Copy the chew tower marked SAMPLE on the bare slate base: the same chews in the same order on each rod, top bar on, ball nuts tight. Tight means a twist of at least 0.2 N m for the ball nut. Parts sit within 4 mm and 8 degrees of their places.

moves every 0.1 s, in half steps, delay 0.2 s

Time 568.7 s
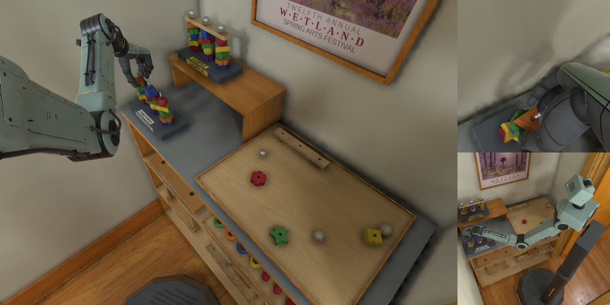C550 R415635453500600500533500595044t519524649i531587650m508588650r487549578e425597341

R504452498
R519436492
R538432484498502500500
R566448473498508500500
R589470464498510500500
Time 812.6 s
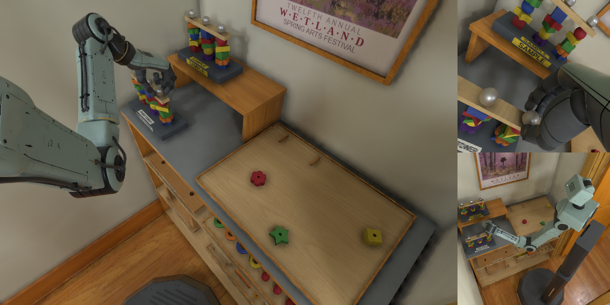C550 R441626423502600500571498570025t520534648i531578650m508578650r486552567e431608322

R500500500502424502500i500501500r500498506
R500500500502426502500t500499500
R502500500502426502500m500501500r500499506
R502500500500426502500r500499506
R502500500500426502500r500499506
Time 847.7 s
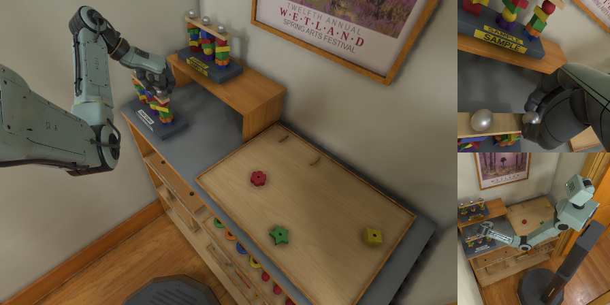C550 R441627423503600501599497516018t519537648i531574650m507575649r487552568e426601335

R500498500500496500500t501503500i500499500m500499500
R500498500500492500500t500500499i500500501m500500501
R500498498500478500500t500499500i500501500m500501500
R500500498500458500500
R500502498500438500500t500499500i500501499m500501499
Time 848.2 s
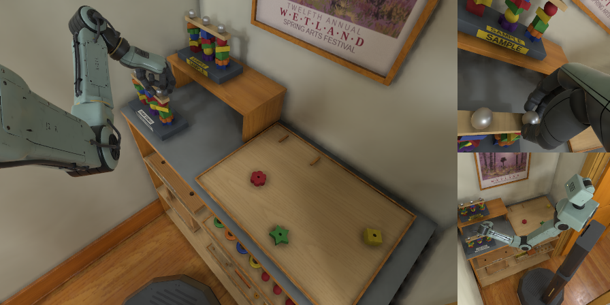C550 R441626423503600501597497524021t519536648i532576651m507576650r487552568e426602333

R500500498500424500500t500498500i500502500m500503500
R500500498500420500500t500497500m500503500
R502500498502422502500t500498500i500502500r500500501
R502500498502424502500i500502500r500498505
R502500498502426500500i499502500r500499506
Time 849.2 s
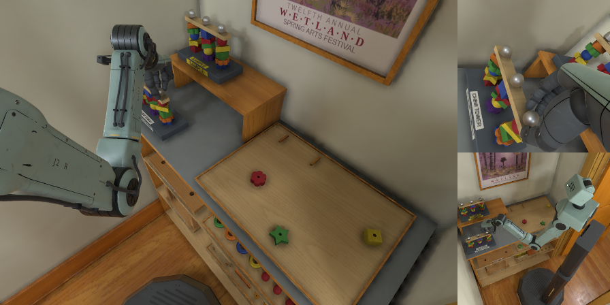C550 R441627423501600502496498600028t519533648i530580650m508580649r487549577e440610316

R500502500
hold
hold
hold
hold
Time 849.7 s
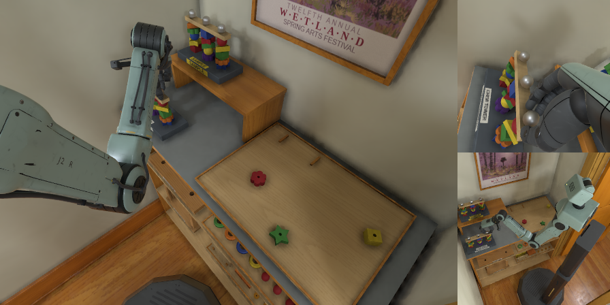C550 R441627423499600502477497597028t519533648i530580650m508580649r487548579e442610317

Rt500501501i500497500m500498501
Rt500505501i500494500m500495501
Rt500508500m500492500
Rt500506500i500494500
Rt500503499i500498499m500498499
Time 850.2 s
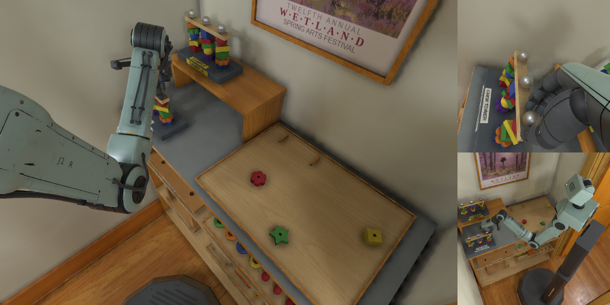C550 R441627423499600502478498597021t519536649i531576650m508576650r487548579e442610317

Rt502516495i499492497m499493496r500500498
Rt503527490i498487495m499488494r500500496
Rt504533487i497484494m499485493
R500498500500502500500r500500496
R500498500500510500500m499485494r500500497
R500498500502524500500r500500497
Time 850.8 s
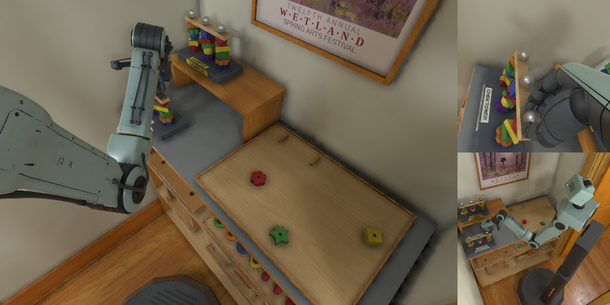C550 R441627423499600502478498598016t519539648i531574650m508575649r487548575e442610317

R500498500502540500500r500501497
R500498500500552498500
R500498500500556498500r500501497
R500498500500556500500
R500498500500558500500r500501498
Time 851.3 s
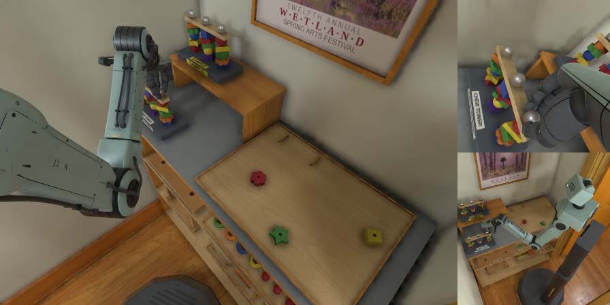C550 R441627423500600502517498599016t519539648i530574650m507574649r487549570e437611314

R500498500500558498500
R500498500500556498500i498484495r500502499
R502498500500552500500
R502498498500544500500
R502496498498532500500
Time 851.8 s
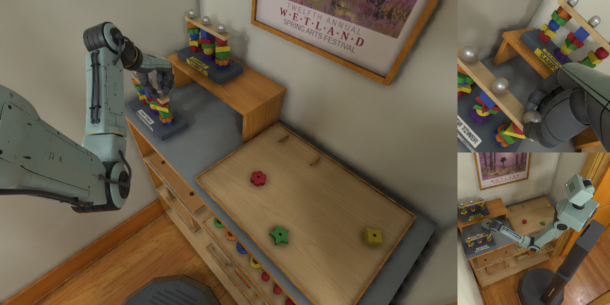C550 R441627423501600503565497576015t516540648i531573650m507575650r487551568e432609319

R502496498498516500500t508529489m500485493r500500499
hold
Rt510528489i497487495
Rt510527490m500486493
R502496498498496500500t506518494i497492497m500490496
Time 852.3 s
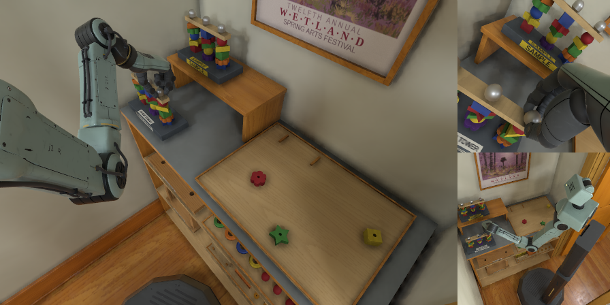C550 R441627423502600502575497566015t515540648i532572650m508575650r487552567e431608321

R502494498500484500500t501504499i499498499m500498499
R502494498500468500500t499500500i500501500m499500500
R504494496500446500500t499500500m500501500
R504496496500430500500t499500500m500501500
R502496498500426500500i499500500m500501500
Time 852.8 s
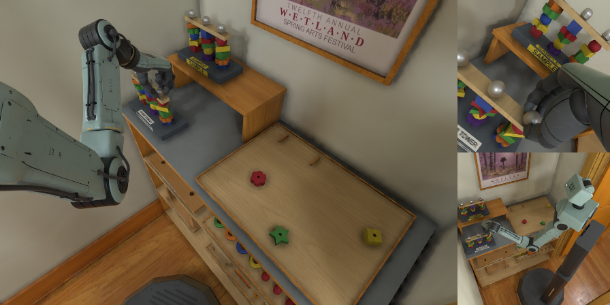C550 R441627423502600502557498582019t516537649i532575650m507576650r487552567e433610318

R500498498500424502500t500497499i499502499m500504499
R500500500500424502500t501494499i499504499m500505499r500498505
R502500500502426502500t503495500i499505500r500498506
R502498500502426502500i499503500m500501500r500499508
R502500500502432502500r500499507
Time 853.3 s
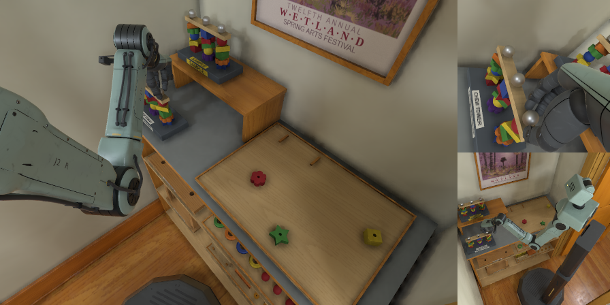C550 R441627423500600502491498600029t517532648i531580649m508581649r487550571e440610316

R500502500502444502500t501501500i500499500r500499506
R500502500500466502500t501501500m501499500
R500500500500486502500
Rr500500501
hold
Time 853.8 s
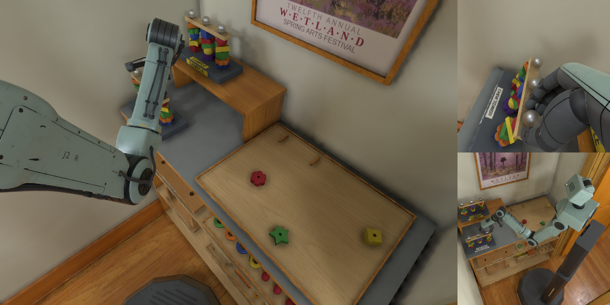C550 R442627423499600502451498587029t519532648i531580650m508580649r487549579e445608322

hold
Rt501504500i500496500m500496500
Rt501507500i500493500m500493500
Rt500510500i500493500m500490500
Rt501505499i499498499m499498499r500500499
Rt502516494i498494497m499494496r500500497
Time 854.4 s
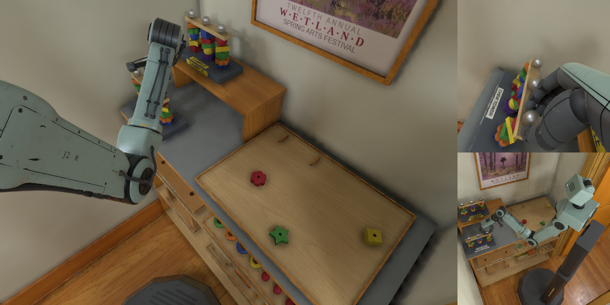C550 R442627423498600502451497587022t519536648i531577650m509577650r487549580e445608322

Rt503527489i498488495m499488493r500500496
Rt503528489i498486496m499487494
Rt503528489i498485495m499485494r500500497
R500498500500508498500r500500497
R500498500500520498500r500500497
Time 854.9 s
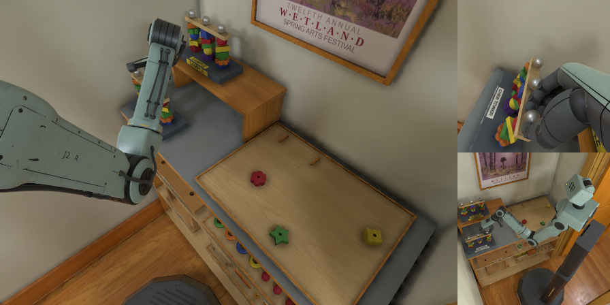C550 R442627423498600502451497587017t520539648i531575649m508576649r487549576e445608322

R498498500500536500500r500501497
R498498500500552500500r500501497
R498498500500560500500
R498498500500564500500r500501497
R500496500500564498500
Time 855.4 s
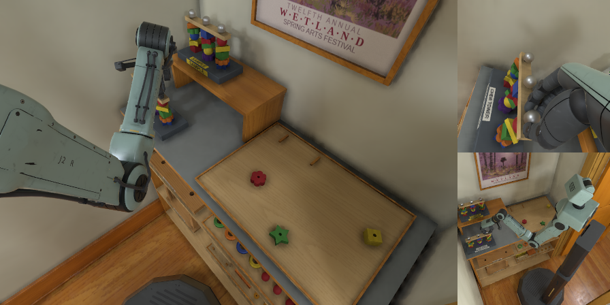C550 R441627422499600502481498598016t518540647i531574649m507575649r487550571e441610316

R500496502500562498500
R500496502502552498500t509527490r500501499
R502496500502540498500
R504496500500526500500t515527490i497490496m500484493
hold
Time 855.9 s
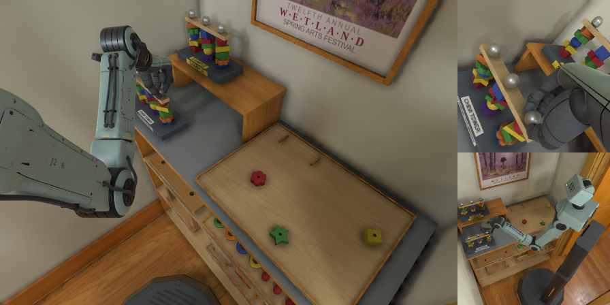C550 R441628423501600503532497595014t511541647i532571648m507576649r487551568e436611314

hold
R504492498500488500500t515523492i497492497m499486494
R506492499500472500500t507510498i499497499m500494498
R506492499500452500500t499500500i500499500m501500500
R506492499500436500500t498500500i500500499m500501500
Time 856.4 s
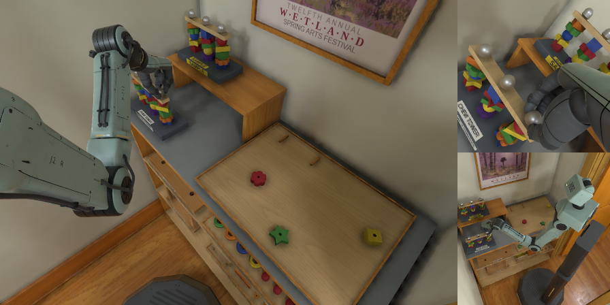C550 R441628423501600502535497594014t512540647i532571648m507576649r487551568e436611315

R504494500500434500500t497500499i499499499
R502498500500438500500t499500499i499499499m500501499
R502502498500450502500t500499499i499500499m500503499
R500502498502474502500t500497499i500501499m500504500
Rt500497500m500502501
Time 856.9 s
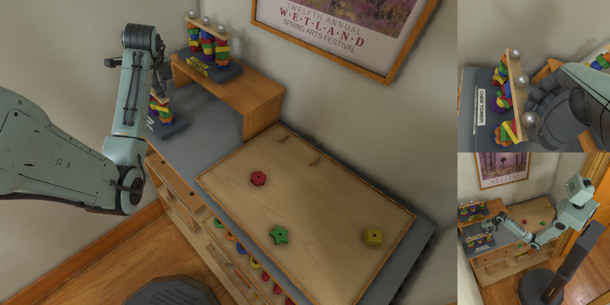C550 R441627423500600502485498599019t510538647i532575649m508577649r487551568e441610317

Rm500500501
Rm500499500
Rt500501500
Rt500501500
R500502498
hold
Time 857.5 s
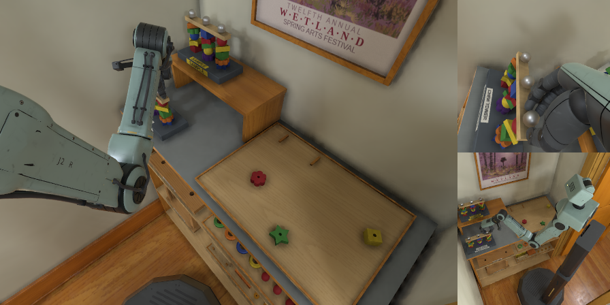C550 R441627423499600503474497597024t510535646i532576648m508580649r487551568e442610317

hold
Rt509497502i498505502r500497509
Rt509501502m500496500r500497512
Rt507505501m500493500
Rt503503500m500497500
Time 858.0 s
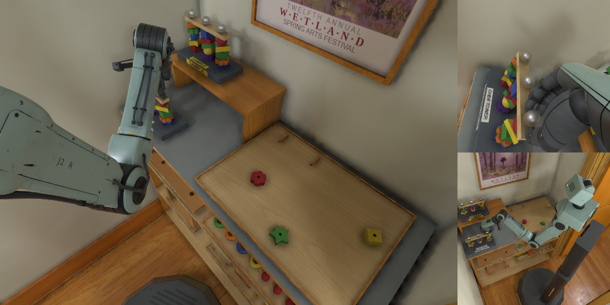C550 R441627422499600503474497597026t515534648i531579649m508579649r487549573e442610317

Rt502504499i500496499m500499499r500501500
Rt502513496i499491498m500495497r500500497
Rt503523492i499487496m500490495r500500496
Rm500489495
Rt502518494i499491498m500490496r500500497
